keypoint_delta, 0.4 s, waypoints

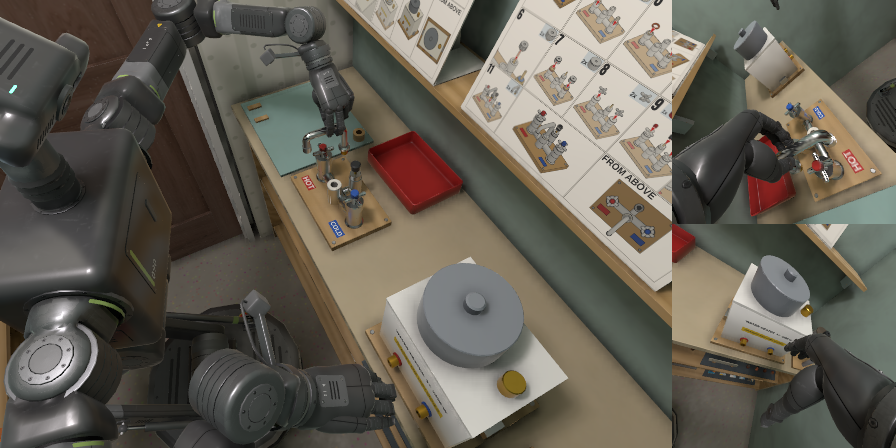R -4 598 114, 0 100 0, 99 0 17, 96, tips 15 -12 123, 21 106 124, 4 106 125, -13 107 122, -28 104 102. L -25 631 712, 5 100 3, -47 0 88, 12, tips 15 -33 124, 25 -59 125, 6 -60 125, -10 -43 56, -22 -42 51. Base. Camera 834, -2 82 57, 100 2 0

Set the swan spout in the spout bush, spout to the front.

R500500500t500500500 L478504425504501485493500506t505471488i496518493m499514493r500501500l501501501 B500500500
